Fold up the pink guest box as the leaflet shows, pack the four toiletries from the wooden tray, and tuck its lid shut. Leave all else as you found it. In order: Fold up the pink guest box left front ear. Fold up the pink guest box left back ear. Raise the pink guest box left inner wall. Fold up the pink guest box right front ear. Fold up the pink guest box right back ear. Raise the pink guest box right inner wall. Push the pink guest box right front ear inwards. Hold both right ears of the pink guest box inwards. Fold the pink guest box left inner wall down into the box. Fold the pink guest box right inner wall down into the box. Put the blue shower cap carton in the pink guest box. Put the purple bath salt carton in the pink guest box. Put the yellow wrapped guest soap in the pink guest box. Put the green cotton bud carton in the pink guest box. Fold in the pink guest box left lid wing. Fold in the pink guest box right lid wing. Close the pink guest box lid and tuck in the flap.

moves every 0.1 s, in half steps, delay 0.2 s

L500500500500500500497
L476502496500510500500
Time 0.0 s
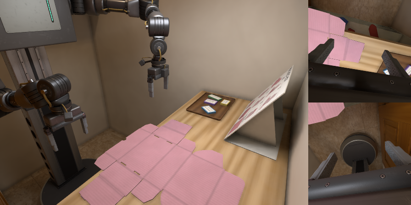C526 R419599379500600500440500420110e348566400 L504580445500600500560500580110e494485499

L438504491500526500493
L408506487500538500500
L398504487500540500497
L398504487500542500500
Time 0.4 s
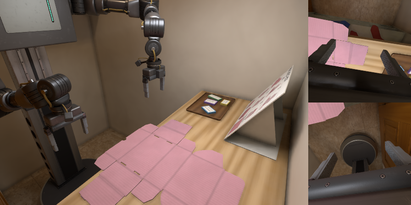C526 R419599379500600500440500420110e348566400 L494580443500600500571500570103e494486498

L400506487500542500497
L400508487500542502500e491506456
L400508485500540502496e489504448
L400506485500540500500e487500440
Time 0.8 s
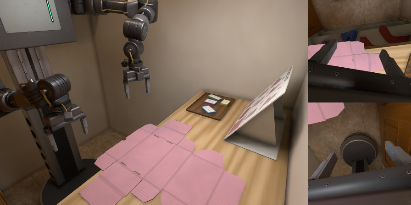C526 R419599379500600500440500420110e348566400 L473582441500600500588500547097e493488493

L398506487500542500497e483506436
L398504485500542500500e479494424
L400506487500540502500e469494414
L424504489502530502500e477494434
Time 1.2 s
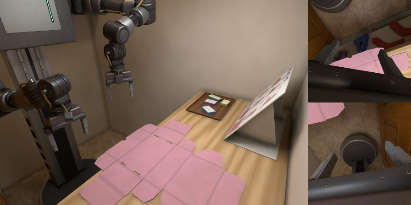C526 R419599379500600500440500420110e348566400 L453583438501600499598500519090e489488479

L462502494502516502500
L492500498500504500500
hold
hold
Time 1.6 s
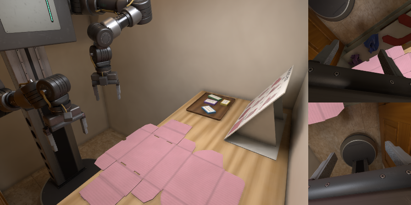C526 R419599379500600500440500420110e348566400 L443583437500600500600500505090e486488470

hold
L500498500
L500498498
hold
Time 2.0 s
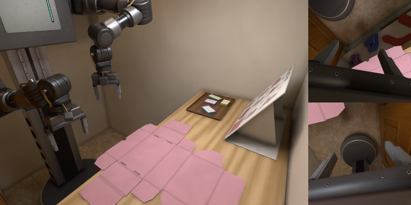C526 R419599379500600500440500420110e348566400 L443583437500600500600500506090e486488471

hold
hold
B500500503
B501500510
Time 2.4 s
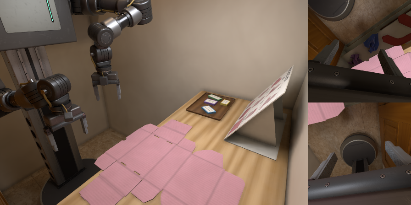C526 R419599379500600500440500420110e348566400 L443583437500600500600500506090e486488470

B503500520
R502500502 B504500531
B505500542
L502500504 B506500551
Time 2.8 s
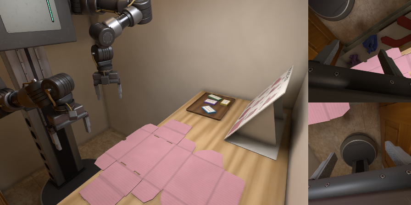C526 R424599382500600500444500417110e352566399 L445583441500600500599500511090e486488477

L500500504 B507500558
R500498502 B508500566
B509501573
R502500502 L500500502 B510501578
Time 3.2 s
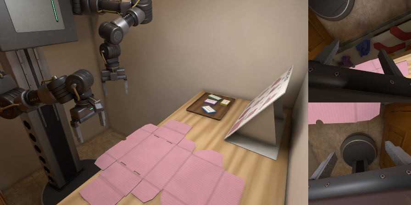C526 R440599395500600500458500409110e365566400 L451583456500600500596500527090e486488498

B511501582
B510501582
B510501583
B510501584
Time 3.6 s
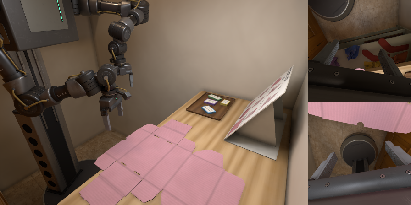C526 R458599416500600500480500402110e385566403 L455583478500600500588500548090e479488527

B511501582
L500500500 B510501580
B509501573
B509501569
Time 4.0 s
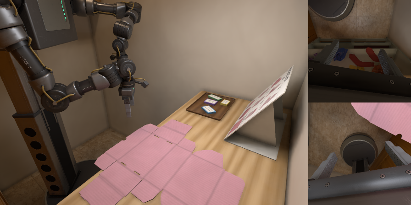C526 R472599445500600500507500400110e403566412 L452583504500600500572500569090e465488554

B508501563
B507500555
L500500498 B505500546
B504500536
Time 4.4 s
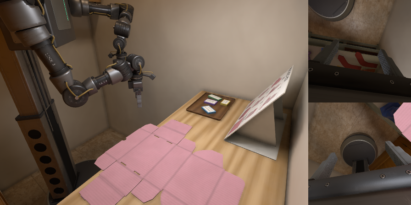C526 R477599463500600500522500403110e415566421 L448583518500600500560500580090e450488573

R500500496 B503500526
B502500516
R500500496 L502500496 B502500505
B508500491
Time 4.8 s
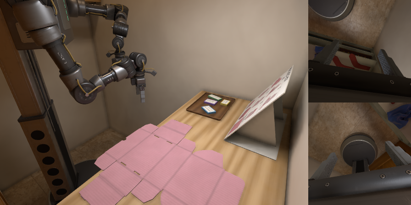C526 R478599472500600500530500405110e420566426 L444583525500600500553500585090e442488580

B518500476
B529499460
R508504498 L510502500 B538498447
B547497436
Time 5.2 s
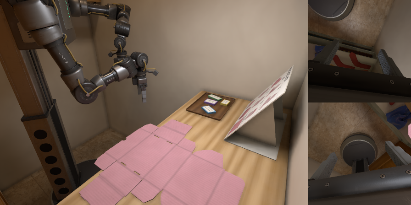C526 R483598468500600500525500403110e424566425 L453583522501600500558500581090e455488577

B553497429
B556496426
R500500498 L500500498500502500500 B557496423
B555496426
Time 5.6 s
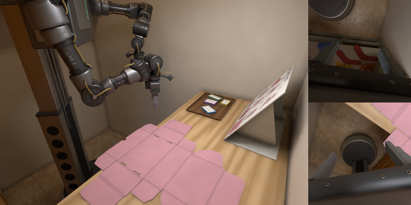C526 R503599448500600500505500400110e435567418 L484583508500600500573500568090e496488561

B551497433
B545497441
B537498451
B526499465
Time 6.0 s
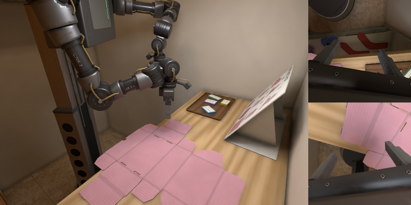C526 R519599422500600500483500401110e445566409 L514584485500600500587500550090e533488537

R494496504 B515499481
B505499491
R496496506 L494498506 B499499488
L496498506500498500500 B496500475
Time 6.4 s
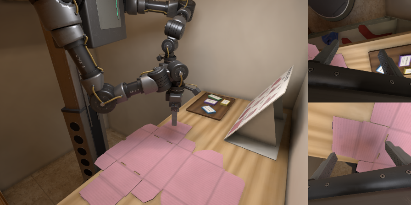C526 R522599416500600500478500402110e448566406 L520583478500600500589500546090e545488527

R498500498 L498498500 B494500459
L500500492500500500500 B493500446
L500500492 B491500436
R498500498 B490500428
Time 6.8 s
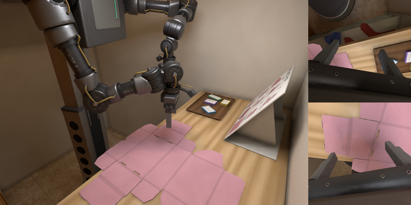C526 R512599405500600500466500406110e439566404 L518583467500600500594500535090e548488515

B489500424
B488500421
R500500500 L500500500 B488500421
B489500424
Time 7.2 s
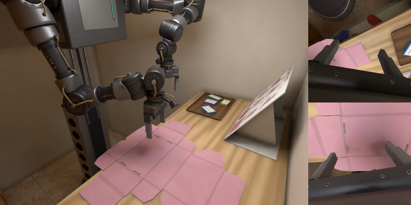C526 R494599390500600500449500414110e421566403 L512583450500600500599500516090e551488488

B491500431
B492500442
B493500454
L502500504 B495500468
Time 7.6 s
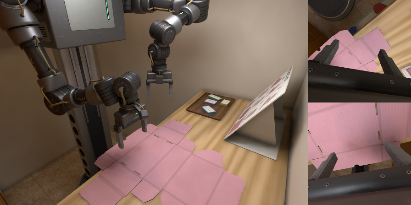C526 R474599378500600500433500425110e404567405 L502583433500600500600500497090e548488463

B497500483
R504500502
hold
L502500502
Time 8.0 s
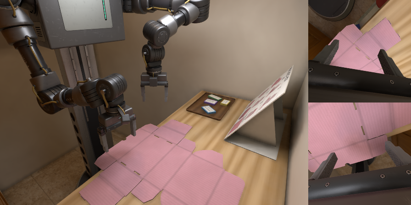C526 R467599375500600500429500430110e399566406 L499583429500600500600500491090e547488456

hold
hold
hold
hold
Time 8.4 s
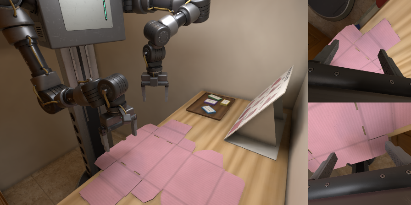C526 R467599376500600500429500430110e399566406 L499583429500600500600500491090e547488456

hold
hold
Re506500512
Re510498520
R508500496498494498500
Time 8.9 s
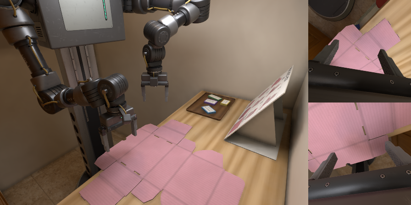C526 R467599376500600500429500429110e400566407 L499583429500600500600500491090e547488456

R524500484496480492500
R542502467492466486500
R555502455486456482500
R565504449482448478500
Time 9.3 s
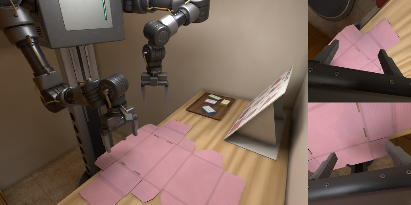C526 R472599372505600498438501421110e403566407 L499583429500600500600500491090e547488456

R571506445478442478500
R571508445476444478500
R569508445474446480500
R563508449474450482500
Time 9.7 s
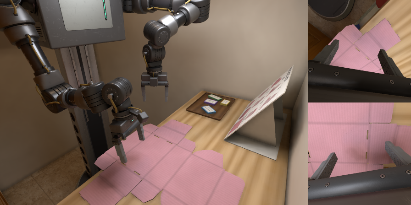C526 R483600363519598490467496406110e406564401 L499583429500600500600500491090e547488456

R553506457478458486500
R538506470482470490500
R518502486490484494500
R504500498
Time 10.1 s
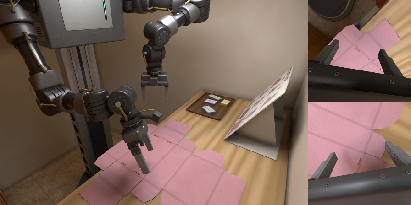C526 R495602353533593482498482402110e407561391 L499583429500600500600500491090e547488456

hold
R500500500
hold
Re500498488
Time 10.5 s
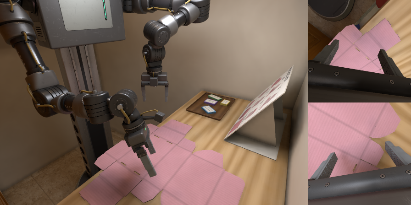C526 R497602353536591481502479402110e406561391 L499583429500600500600500491090e547488456

Re500492470
Re499486456
Re501482452
Re501480450
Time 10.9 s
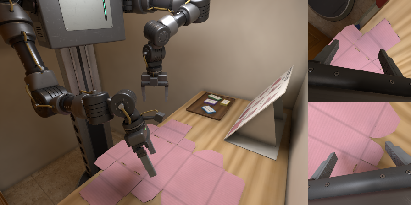C526 R497602352536591481502479402110e406560385 L499583429500600500600500491090e547488456

Re503476446
Re505470442
Re505466440
Re505460438
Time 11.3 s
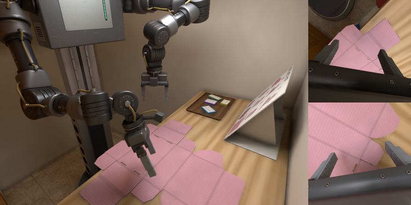C526 R497602352536591480501478402110e406555374 L499583429500600500600500491090e547488456

Re507456436
Re509450436
Re511448438
Re513444442
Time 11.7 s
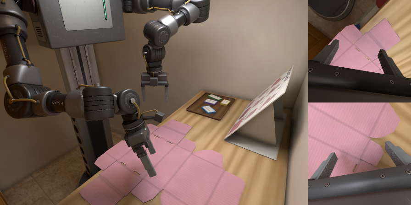C526 R497602352536591480501479402110e407547362 L499583429500600500600500491090e547488456

Re517442444
Re519438450
Re521436454
Re525432460
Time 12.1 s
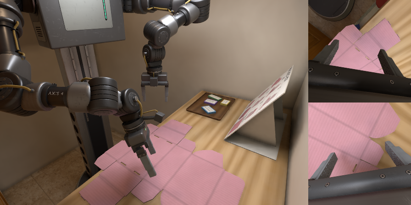C526 R497602352536591481501479402110e410535350 L499583429500600500600500491090e547488456

Re528432464
Re532430470
Re534432476
Re538430482
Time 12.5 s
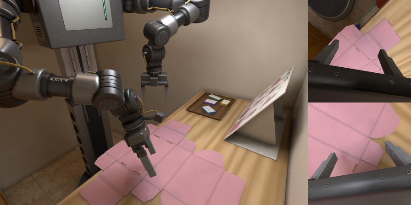C526 R497602352536591481501479402110e415522343 L499583429500600500600500491090e547488456

Re540430487
Re532446494
hold
hold
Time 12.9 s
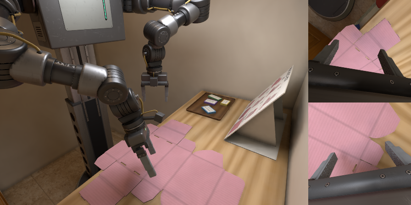C526 R497602352536591481502479402110e422509340 L499583429500600500600500491090e547488456

hold
hold
R496500506500494504500 L498500498500516500500
R494500512500488506500 L498502498500534502497
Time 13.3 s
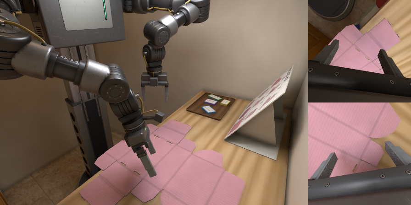C526 R497602352536591481502479402110e423508340 L499583429500600500600500491090e547488456

R492502520502482508500 L498504498500550504500
R490502524502478510500 L496508498500558504500
R488502526502474512500 L494512496498566504497
R486502528502472512500 L494516494498572504494e498502496
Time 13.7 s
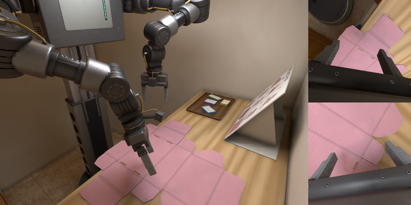C526 R495602355534593485511480403110e424507340 L499584429498600500594502466087e547488456

R484506530502470514500 L496520496498578506500e498504498
R484506532504468514500 L494524494496582506500e496506496
R484506532504466512500 L494530494496584506500
R484506532504466510500 L494534494494586506495
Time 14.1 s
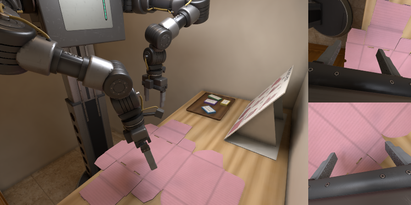C526 R493603361527596493533483407110e426505341 L498587428495600501565504424081e546489456

R484508534506466510500e516490508 L494538496494586506500
R484506532506468510500 L494540496494582506497
R486506530506468510500 L494542494492580506500
R486508530506470510500 L494544496492578506500
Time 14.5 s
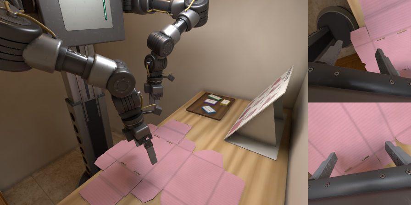C526 R490604368521598502555490417110e429503342 L496594427491600502511502401073e545493455

R488508528506472508500 L496542494492570506500e490514490
R486506526506476506500 L496540496492564506497
R488506520506478504500 L496536496492554504500
R492504516504482504500 L496530498494544502500e494536508
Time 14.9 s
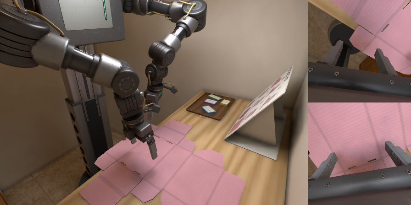C526 R487606374513599510573497431110e431503344 L495604425487599502455496411070e543497453

R496504510504490502500 L498518498496526502500
hold
R498500500500500500500
hold
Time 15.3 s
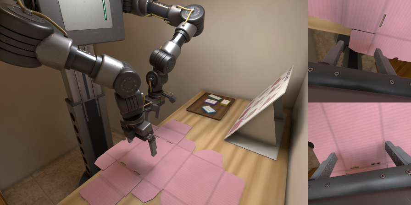C526 R486607377511598514578500437110e432504345 L495608425486599502438493422070e542502454

hold
R500534500 L498528496
R502562500 L496556494
R500562500 L494554494
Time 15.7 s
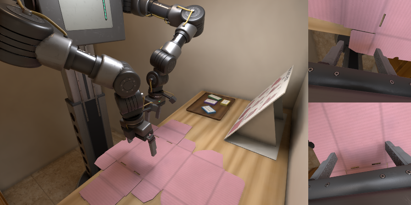C526 R486607376511598514578500437110e432505346 L495608425486599502438493422070e541503454

R502536498 L498532494
R500522500 L496516492
R498520502 L494510492
R498520500 L494506488
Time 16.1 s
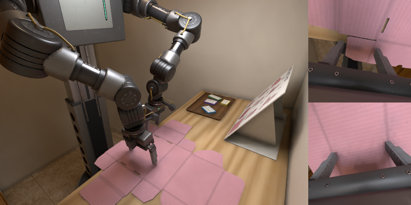C526 R486617376511598514578500437110e433511349 L494618424486599502438493422070e538509454

R498526500 L494506486
L494504486498500502500
L496500488
R498526502 L498496490
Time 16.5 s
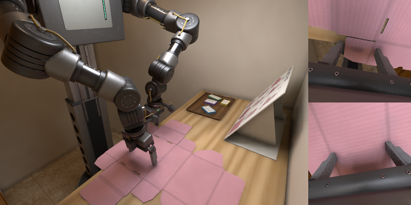C526 R486618376511599513578500437110e433512350 L493618423487599503438495422071e537509452

L498492492
L498484490
L498480490
L496476488
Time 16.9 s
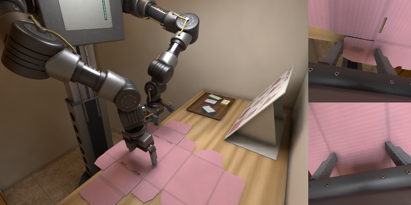C526 R486618376511599513578500437110e433512350 L493617423487599503438494422071e537508452

L494474486
L492472482
L488472478498500502496
L486474476
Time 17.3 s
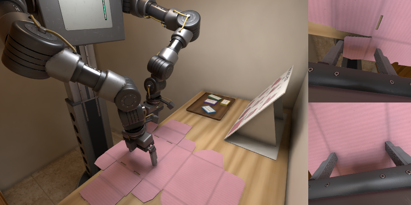C526 R486618376511599513578500437110e433512350 L492612422487599503438494422071e538505451

L484478472
L482480470498500504487
L480486468496500506474
L475496460492502510500
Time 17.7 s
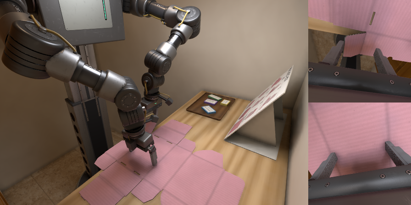C526 R486618376511599513578500437110e433512350 L491607420488599504438495422063e537501448

L471510456490502514485
L476520462492502514500e496516502
L484530470492502514495e496522504
L488538476494502514500
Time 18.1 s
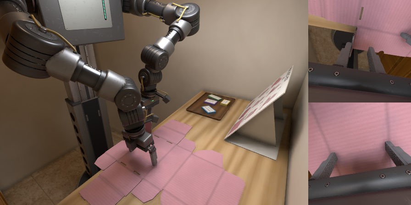C526 R486618376511599513578500437110e433512350 L485603413483599501438490422030e535500446

R498526500 L492540480494500514500
L486532476494500514500
L486530476494500510500
L488530480496500508500
